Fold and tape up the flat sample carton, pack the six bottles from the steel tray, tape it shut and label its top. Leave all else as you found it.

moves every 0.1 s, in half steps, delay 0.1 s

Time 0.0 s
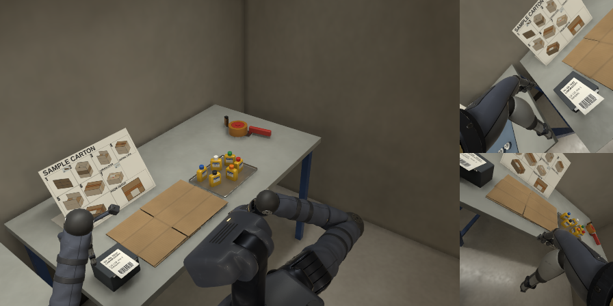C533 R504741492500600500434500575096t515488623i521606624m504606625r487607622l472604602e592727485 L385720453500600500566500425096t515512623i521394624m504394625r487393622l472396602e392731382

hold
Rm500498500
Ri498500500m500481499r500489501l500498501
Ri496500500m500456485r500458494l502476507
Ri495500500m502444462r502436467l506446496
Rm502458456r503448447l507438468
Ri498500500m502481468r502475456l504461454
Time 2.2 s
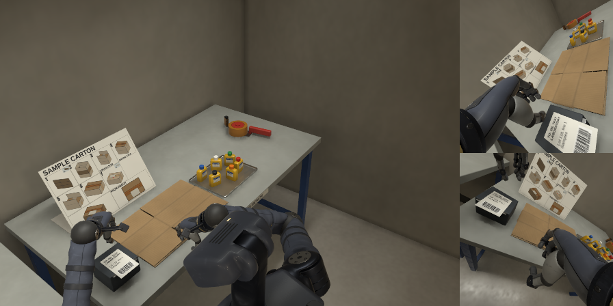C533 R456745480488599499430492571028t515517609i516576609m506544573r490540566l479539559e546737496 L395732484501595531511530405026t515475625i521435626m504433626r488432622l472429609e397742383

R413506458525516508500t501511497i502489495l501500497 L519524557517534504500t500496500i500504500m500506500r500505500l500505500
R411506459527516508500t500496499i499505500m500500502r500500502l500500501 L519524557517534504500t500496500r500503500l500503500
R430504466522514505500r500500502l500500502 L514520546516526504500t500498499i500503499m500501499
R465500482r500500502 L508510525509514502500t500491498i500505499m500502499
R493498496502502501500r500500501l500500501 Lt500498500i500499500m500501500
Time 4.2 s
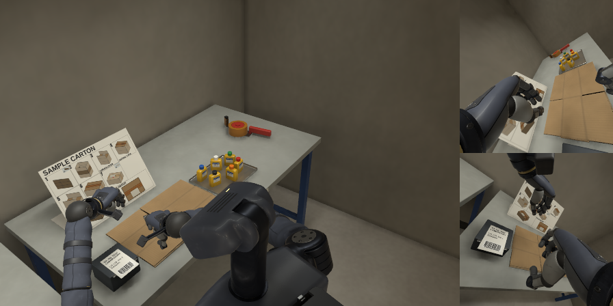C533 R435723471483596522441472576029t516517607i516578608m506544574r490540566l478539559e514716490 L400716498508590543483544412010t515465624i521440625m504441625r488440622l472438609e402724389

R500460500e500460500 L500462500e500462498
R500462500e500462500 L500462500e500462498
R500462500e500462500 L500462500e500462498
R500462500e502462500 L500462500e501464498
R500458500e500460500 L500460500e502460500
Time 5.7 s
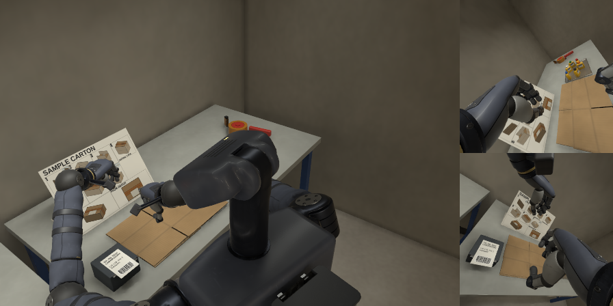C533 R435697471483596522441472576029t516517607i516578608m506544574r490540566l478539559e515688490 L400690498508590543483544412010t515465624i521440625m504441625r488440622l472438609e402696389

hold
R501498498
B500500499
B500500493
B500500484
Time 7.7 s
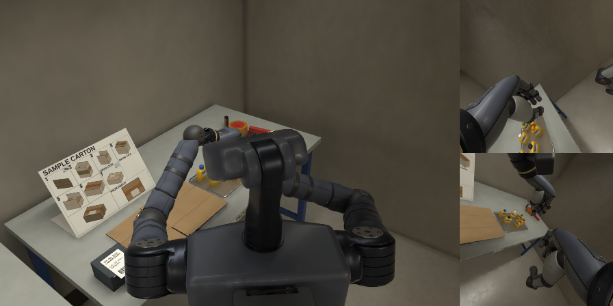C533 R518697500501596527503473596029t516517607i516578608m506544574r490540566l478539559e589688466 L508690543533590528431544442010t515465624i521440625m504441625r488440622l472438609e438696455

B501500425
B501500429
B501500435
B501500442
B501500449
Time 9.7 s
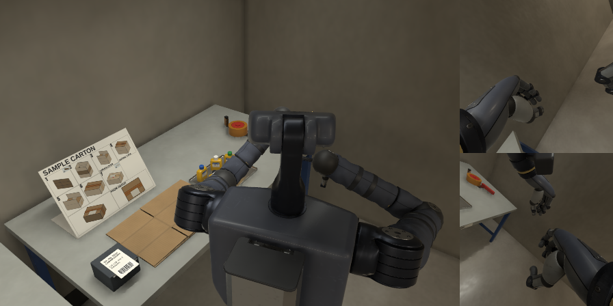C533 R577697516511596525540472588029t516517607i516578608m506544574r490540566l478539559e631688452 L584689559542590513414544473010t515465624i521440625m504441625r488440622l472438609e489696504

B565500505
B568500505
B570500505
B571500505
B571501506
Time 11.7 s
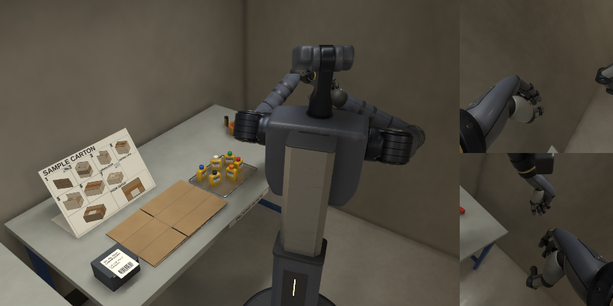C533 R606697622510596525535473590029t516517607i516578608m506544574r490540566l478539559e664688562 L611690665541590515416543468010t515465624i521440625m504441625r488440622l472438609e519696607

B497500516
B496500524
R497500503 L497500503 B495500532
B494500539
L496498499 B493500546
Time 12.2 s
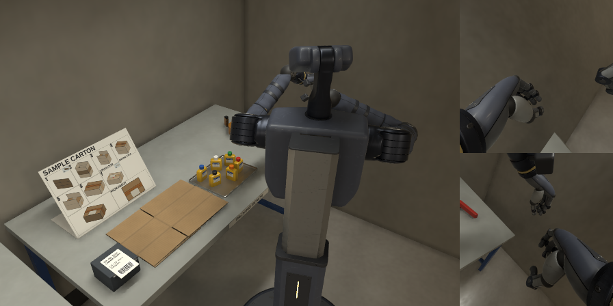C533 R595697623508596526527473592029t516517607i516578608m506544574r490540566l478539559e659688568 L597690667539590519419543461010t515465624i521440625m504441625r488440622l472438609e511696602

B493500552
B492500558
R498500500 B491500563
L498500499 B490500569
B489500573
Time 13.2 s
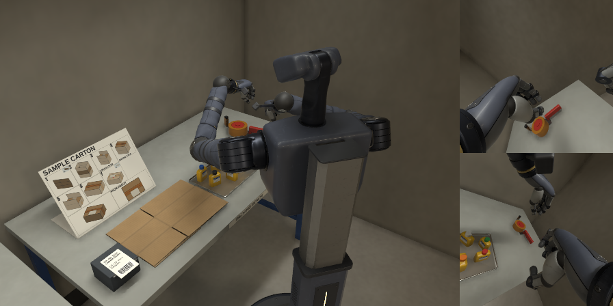C533 R530697614494596527479473594029t516517607i516578608m506544574r490540566l478539559e614688596 L510689653525590536448544426010t515465624i521440625m504441625r488440622l472438609e468696557

B487499585
L501500498 B487499585
B488499585
B488499583
B488499580
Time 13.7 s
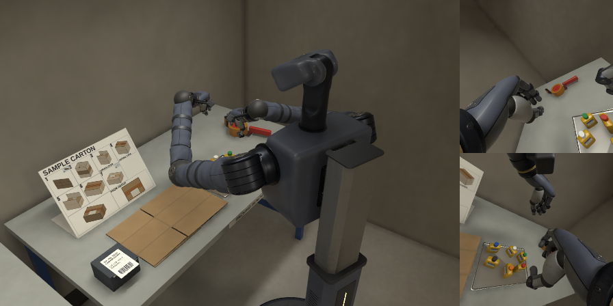C533 R495697592486596524451472583029t516517607i516578608m506544574r490540566l478539559e580688601 L464689623513590542474544414010t515465624i521440625m504441625r488440622l472438609e453696519

B489499576
B490499572
B490499568
L500500502 B491499563
B492499557
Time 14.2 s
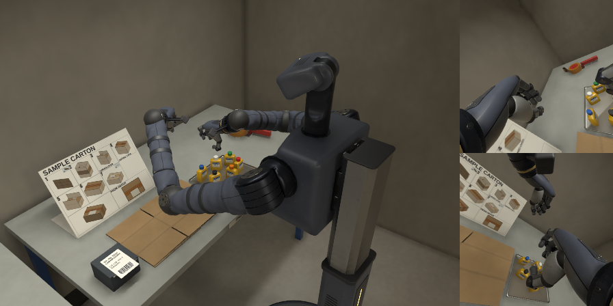C533 R471697566480596519431473567029t516517607i516578608m506544574r490540566l478539559e550688597 L433689587501590544498544410010t515465624i521440625m504441625r488440622l472438609e451696482

B492500551
L503500503 B493500545
R503498503 B494500539
B496500532
R500500502 L500500502 B497500524
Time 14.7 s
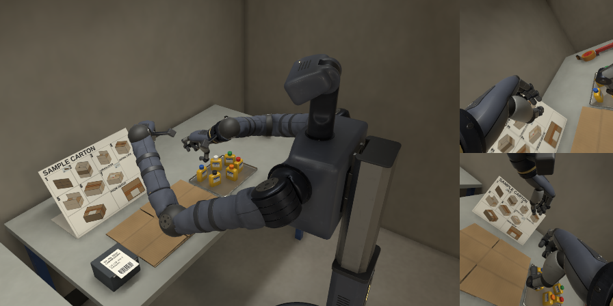C533 R461697546477596516420472554029t516517607i516578608m506544574r490540566l478539559e532688590 L419689560494590543513544411010t515465624i521440625m504441625r488440622l472438609e456696459

L500500502500502500500 B498500516
R500502502 L501500504 B498500509
hold
hold
hold
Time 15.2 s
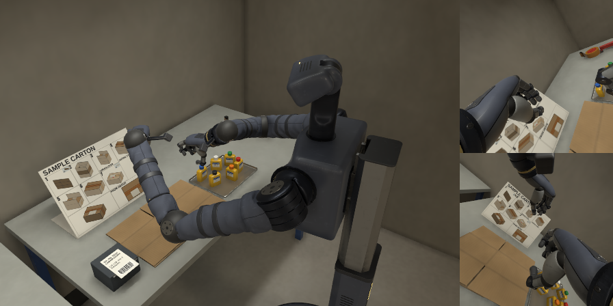C533 R458697541477596514418472550029t516517607i516578608m506544574r490540566l478539559e527688587 L416689554492590543516544412010t515465624i521440625m504441625r488440622l472438609e458696453

hold
hold
hold
R506542500 L509542502
R513586501500502500500 L514586505500502500500
R517608502500504500500 L516610506500504500500
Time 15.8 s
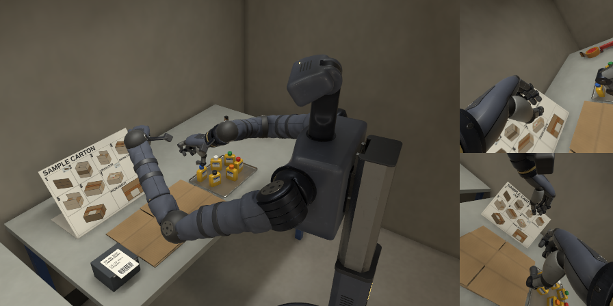C533 R459700541476596514418472550029t516517607i516578608m506544574r490540566l478539559e528690588 L417692554492590543516544412010t515465624i521440625m504441625r488440622l472438609e458697452

R515606502e541546506 L516606506
R517606502500502500500e540540504 L518606506500502500500
R517604502500504500500e539540500 L517604504500502500500
R517604502e538540496 L517604504500502500500
R515604502500502500500e538540495 L517606504500504500500
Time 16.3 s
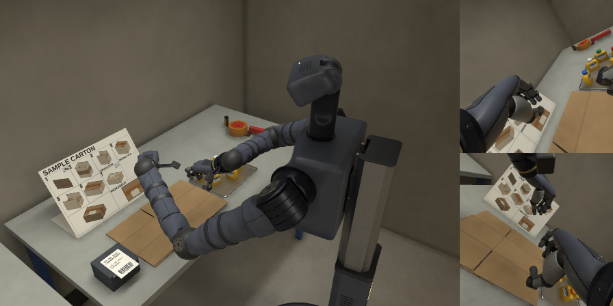C533 R463729542477596515419473553029t516516607i516578608m506544574r490540566l478539559e539703588 L421721556493590543514544411010t515465624i521440625m504441625r488440622l472438609e467711449

R515604502500502500500e535538491 L516606506
R517604502500504500500e532536488 L516604506500502500500
R517604502e530534486 L518604506500502500500
R515598500e525530485 L517598504
R510560499e516518490 L511562501
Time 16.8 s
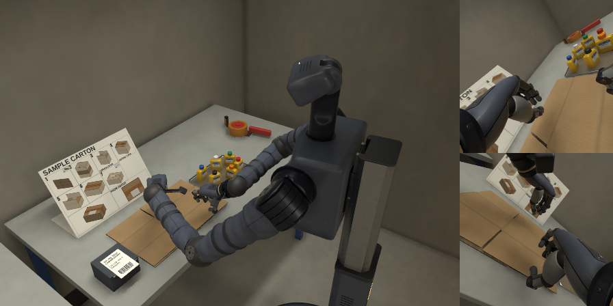C533 R467757542478596516421473555029t516516607i516578608m506544574r490540566l478539559e547713586 L426749557495590543512544411010t515465624i521440625m504441625r488440622l472438609e475719450

R504520499e505506497
hold
hold
hold
R500500502500502500500
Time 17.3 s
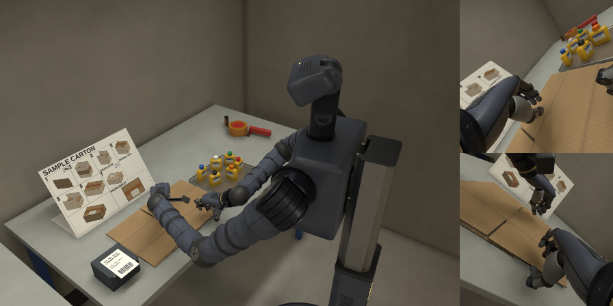C533 R468765542478596516421473555029t516516607i516578608m506544574r490540566l478539559e549715584 L427757557495590544511544411010t515465624i521440625m504441625r488440622l472438609e477721451

R499504502 L499506502500502500500
R497514505 L500520506
R498520507 L500528508
R498522509500502500500 L500532508
R496522509 L500530508500502500500
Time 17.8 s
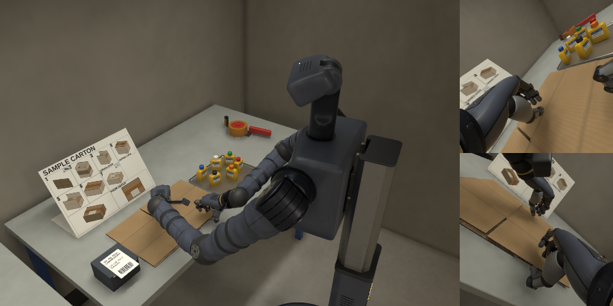C533 R468768544478596516421473555029t516516607i516578608m506544574r490540566l478539559e550716584 L427761558495590544511544411010t515465624i521440625m504441625r488440622l472438609e478720454

R496522507 L500530508
R496522507 L498530507
R497520505498502499500 L500530506
R495516505 L501522504500502502500
R493508506500500500500 L503520503498502500500t499504501
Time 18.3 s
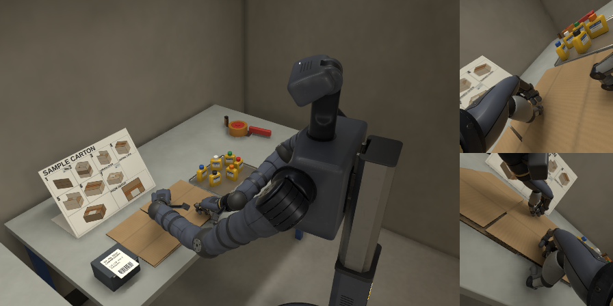C533 R467773545479596516422473557029t516516607i516578608m506544574r490540566l478539559e551717583 L427768560495590544510545411005t516461623i521440625m504441625r488440622l472438609e479719459

R492504508 Lt499507502
R492502508 Lt499509502
R490502509e493492504 Lt499510503
R488502509 Lt499511503
R490502509t500499500 Lt499512503
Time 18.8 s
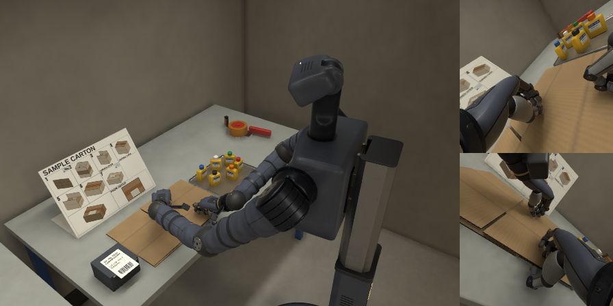C533 R465774547478596516422473557029t516516607i516578608m506544574r490540566l478539559e550716583 L427768561495590544509544411004t515460622i521440625m504441625r488440622l472438609e479718460

R491500506503500503500 Lt499513503
R493498506506500507500 Lt499514504
R495498503507500511500 Lt499515504
R497494503510500514500t500501500 Lt499516504
R497492503513500517500 Lt499516503
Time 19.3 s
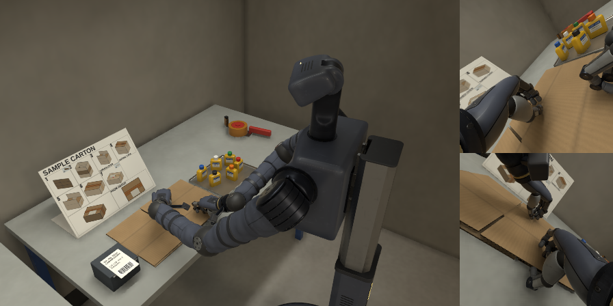C533 R464773548473594520424466555031t516515607i516578608m506544574r490540566l478539559e550716583 L427767561495590544509544411006t515462623i521440625m504441625r488440622l472438609e479718461

R495490503513500517500 L501520498t499517503
R495488503510500514500t500502499 Lt499518503
R493486506507500511500 Lt499518503
R491482506506502509500t501503499 Lt499519503
R490474509506502507500e493492506 Lt499520503
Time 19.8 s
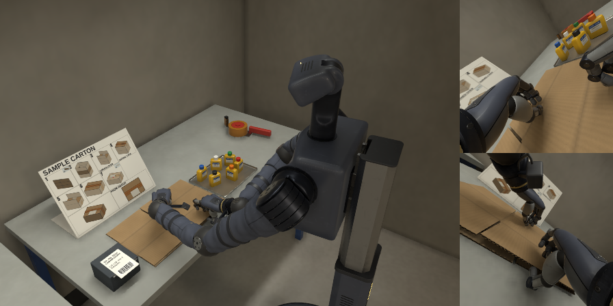C533 R464769548461588528429452551031t516515607i516578608m506544574r490540566l478539559e551718582 L427767561495590544509545411007t515462623i521440625m504441625r488440622l472438609e479718461

R486462510503500505500e491484513
R481454513503500505500t500502499e489482515 Lt500521503
R477452516504500507500 Lt500522504
R470460520504500507500
R463470526506502509500t499502499 Lt501523504
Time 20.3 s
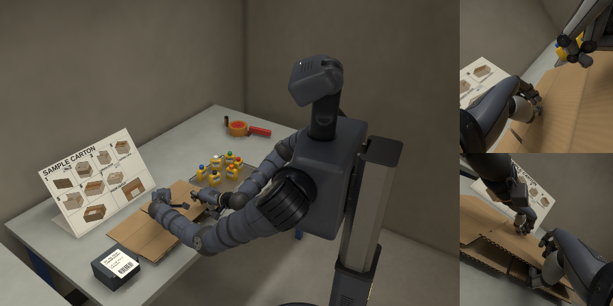C533 R460760551457585531431447549030t517516607i516578608m506544574r490540566l478539559e549715584 L427767562495589545509545411007t514462623i521440625m504441625r488440622l472438609e479718461

R462482528506502507500t498497505i499504505 Lt501524503
R465492525 Lt502525503
R470492522t497494509i499508511
R477486516t498494512i500508513 Lt502526503
R481482513t499500509i500506509
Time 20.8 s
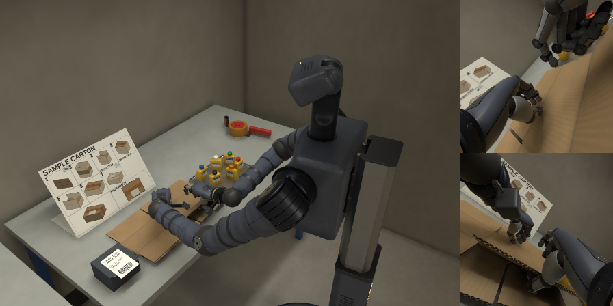C533 R453756556454582534434443548044t514506614i514585617m506544574r490540566l478539559e547713584 L427767562495589545509545411007t514463623i521440625m504441625r488440622l472438609e479718461

R482484511t496497508i501510505e490486509
R484484508t499506504i500504502 Lt503526504
R484482508t502497504i501508502
R487486507t501495501i501510499
R491490504t505494500i500510498
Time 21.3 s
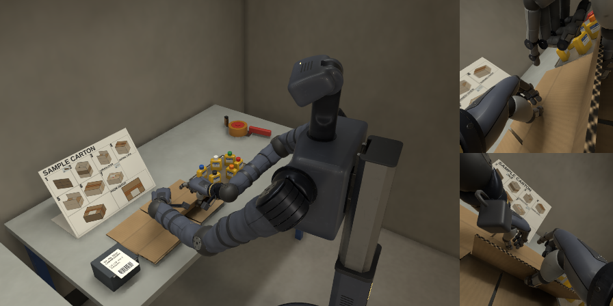C533 R450752558454582534434442548058t511498625i515598626m506544574r490540566l478539559e545711586 L426767562495589545509545411009t515464624i521440625m504441625r488440622l472438609e478718461

Rt507496499
Rt508498499
Rt506499500 Lt503525502
hold
Rt498499500
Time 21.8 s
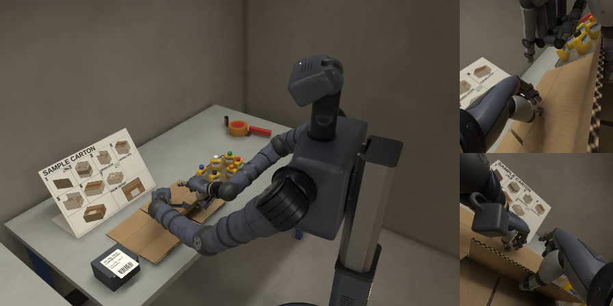C533 R450752558454582534434442548071t518488623i515606624m506544574r490540566l478539559e545710586 L426767562495589545509545411009t515465624i521440625m504441625r488440622l472438609e478718461

Rt497500500i501500500m500500504r500500501
Ri503500501m499505523r500498512l501498506
Ri505500501m498528544r498512541l501500526
Ri505501500m498551544r496539554l497523546
Rm499552528r497565541l492558539
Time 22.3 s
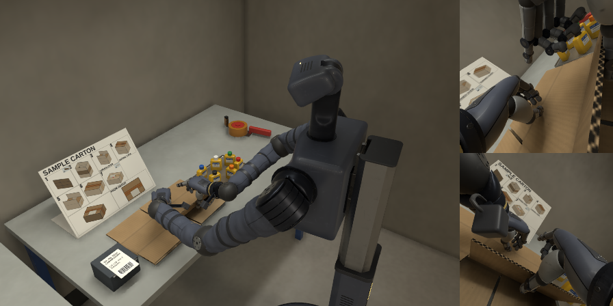C533 R450752558454582534434442548080t515486622i519606624m504556609r489541594l480536576e545710586 L426767562495589545509545411009t515464623i521440625m504441625r488440622l472438609e478718461

Rr499549518l492563517
Rm500519500r501527501l496540499
Rt501503501m500509499r501513498l500515495
Rt501509503i500498501m500498500r500504498l501500500
R501504498i500495501m500495500r500499499l501500500
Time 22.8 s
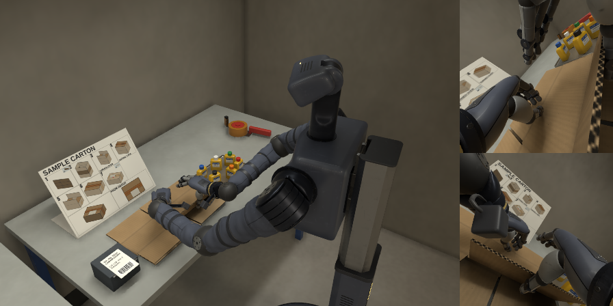C533 R450751558454582534434442548096t515485622i521604625m504605625r488603623l472601604e545710586 L426767562495589545509545411009t515465623i521440625m504441625r488440622l472438609e478718461

R505510495t500507502i500493500m500493500r500495499l500497501
R507514494i500488500m500489500r500489500l500495503 Lt503525504
R509516494498498499500t500505501i500496500m500499500r500495500l500496502
R509516494t500516503i500498501m500499500r500497500l500498501
R509514494t501527503i500495502m500499500
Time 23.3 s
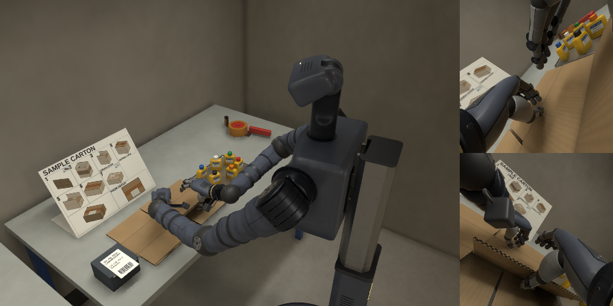C533 R452754556454582533433443548087t515492624i521593626m504595625r487594622l472596607e546712586 L426767562495589545509545411009t515465624i521440625m504441625r488440622l472438609e478718461

R509514494t501534502i500489502m500494500
R509516494t502533499i500486502m500493500
R509516494500500498500t501521499i500492501m500496500
R507514494t501517498i500495500m500498500
R507514494t501510499i500499500 Lt502525502
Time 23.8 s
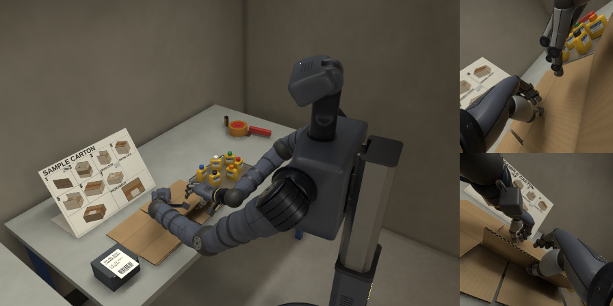C533 R455758554454583533433444548047t515523627i521581628m504589625r487595622l472596607e548714585 L426767562495589545509545411009t515465624i521440625m504441625r488440622l472438609e478718461

R507516494t501513498i500497500m500499500
R503510497t502515496i500494499m500494500r500499500e500498500 Lt502524502
Rt503531484i500476492m500476497r500491500l500492503
R496500501t504536481i500469489m500468495r500483500l500484503
Rt504530484i500476492r500476500l500477502
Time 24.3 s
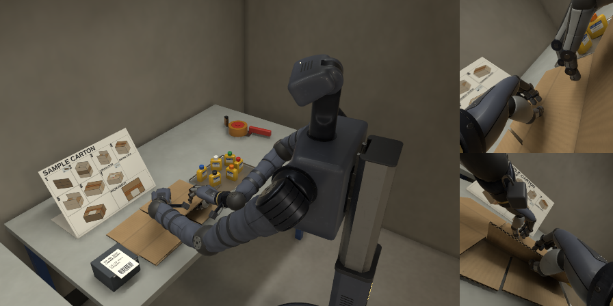C533 R457760553455583533433444548014t516540622i521564624m504575624r487590622l472592608e548714584 L426767562495589545509545411009t515465623i521440625m504441625r488440622l472438609e479718461

Rt503518491i499489497m500488498r500475500l500476500
Rt503518490i499489496m500496500r500482500l500483499
Rt503520489i499487495m500496499r500488500l501489500
Rt503522488m501495499l501494500
Ri499486495m501494499r500496500
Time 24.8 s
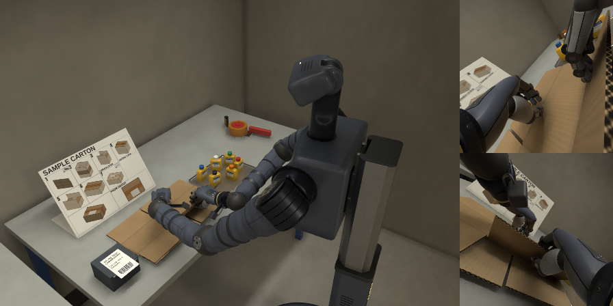C533 R457760553454583533433444548000t516545620i521557623m504559623r487560622l472562609e548715584 L426767562495589545509545411009t515464623i521440625m504441625r488440622l472438609e478718461

Rt504523488i499485495r500497499l500497500
Rt504524487m500493498l500497500 L504522493
Rt504526486i500484494m500493498r501494498l500497500 L504502491
Rt504527485m500493497r501496498l500497500 L503476487
Rm500493497 L498452478496500491500
Rt504528484i499484493r500497499 L496432468494500483500t500509501
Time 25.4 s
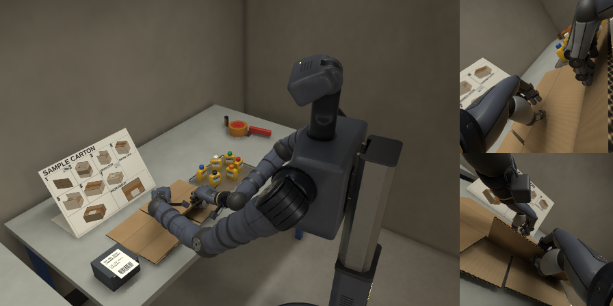C533 R457760553454583533433444548000t516543621i521556624m504557624r488557622l473557609e548715584 L427764561495590544509544411022t517478626i521440625m504441625r488440622l472438609e478719458

Rr500498499 L496422453492500477500t499490500
L501424440490500476500t498481498
L511440431488498485500t498481498
L521460429487496497500t499488498
L529476429485494506500
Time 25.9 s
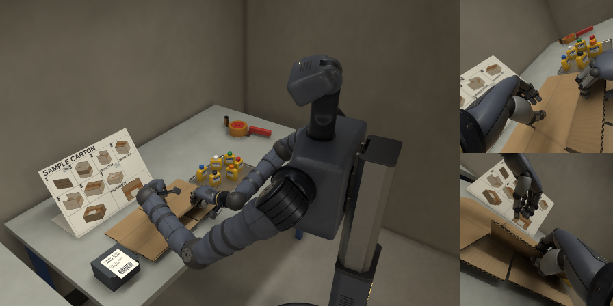C533 R457760553454582533433443548000t515543621i519556624m504557624r488557621l473556609e548714584 L427746547510593536517535408016t515472625i521440625m504441625r488440622l472438609e471717444

L533482428485494512500
Rm501492497r500499500 L537486425485494514500
L541490419485494514500
L543492417485494514500
L541492417485494514500
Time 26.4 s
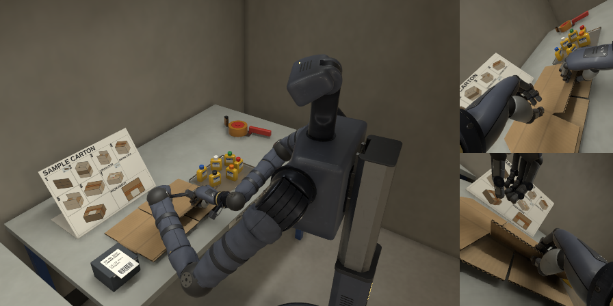C533 R457760553454583533433444548000t515543621i519556624m504557624r487557622l473556609e548714584 L436742527498597524520524405011t515467625i521440625m504441625r488440622l472438609e474720423

L540494420485494514500
L538496422485494514500
L539496418
L543498409498504500500
L543502402509512494500
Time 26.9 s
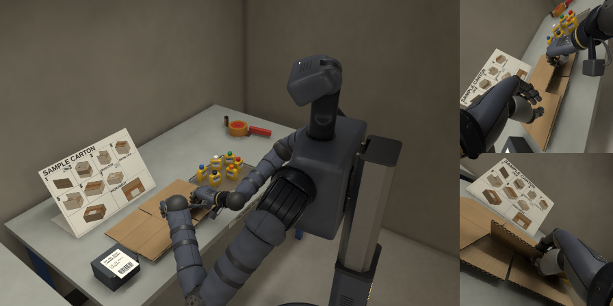C533 R457760553454583533433444548000t516543621i519556624m504557624r487557622l473556609e548714584 L446740505485598512522515404011t515466625i521440625m504441625r488440622l472438609e480718402

L541506403516516490500
R498490500497500497500 L534506415515514488500
R495476505495500495500t505529483i501483492m500491495r500500501 L528504431514512488500
R488452511491500490500 L516502459508508492500
R481428515490500484500e482462527
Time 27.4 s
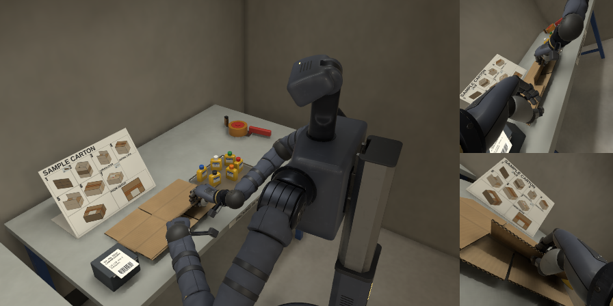C533 R456758553455584532432445549000t516543621i520556624m504557624r487557622l473556609e548713585 L457740482495597524513525404011t515466625i521440625m504441625r488440622l472438609e490701373

R475414517487500481500i496485493m501492496r501493497e474452529
R474412519484500479500e473450525
R472414519484500477500e470448520
R470414522483500475500t503528484i499483493r500497499e465446515
R469416522483500475500i500481492r500499500e463448509
